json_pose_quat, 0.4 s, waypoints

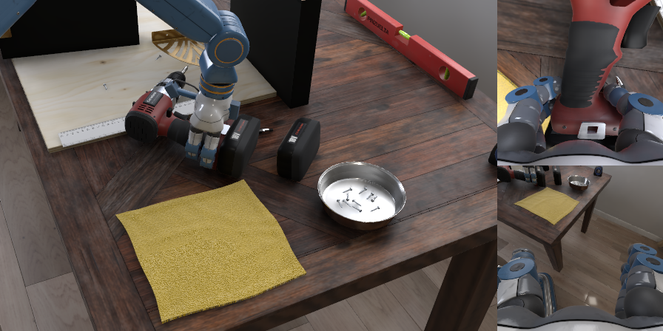R 393 -34 947, 34 81 -49, 94 -33 10, 115, tips 0 -72 116, 15 70 117, -15 70 117. L 308 589 802, -12 -3 -99, -10 99 -2, 56, tips 0 42 115, 15 -29 117, -15 -44 117. Camera 642 -267 1546, -21 72 -66, 95 32 4
{"right": {"position": [0.393, -0.034, 0.947], "rotation": [0.256, -0.689, -0.518, -0.437], "gripper": 0.115, "thumb": [0.000, -0.072, 0.116], "index": [0.015, 0.070, 0.117], "middle": [-0.015, 0.070, 0.117]}, "left": {"position": [0.308, 0.589, 0.802], "rotation": [0.062, 0.051, -0.997, 0.012], "gripper": 0.056, "thumb": [0.000, 0.042, 0.115], "index": [0.015, -0.029, 0.117], "middle": [-0.015, -0.044, 0.117]}}

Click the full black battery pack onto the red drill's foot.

{"left": {"position": [0.307, 0.586, 0.804], "rotation": [0.058, 0.039, -0.998, 0.007], "gripper": 0.041, "thumb": [0.000, 0.018, 0.107], "index": [0.015, -0.009, 0.108], "middle": [-0.015, -0.023, 0.112]}}
